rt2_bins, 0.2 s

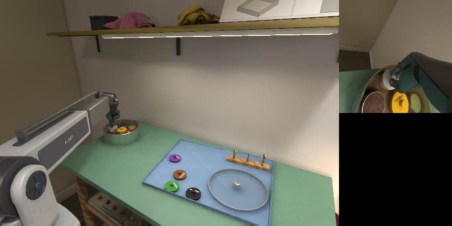R 799 250 71, 0 0 -100, 87 50 0, 6, tips 15 38 122, 24 59 122, 6 59 123, -8 29 64, -17 31 57. Base. Camera -137 -440 586, 88 29 -38, 31 -95 -3

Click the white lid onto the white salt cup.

0 128 128 122 128 128 128 255 128 128 128 128 128 128 128 128 128 128 128 128 128 128 128 128 128 128
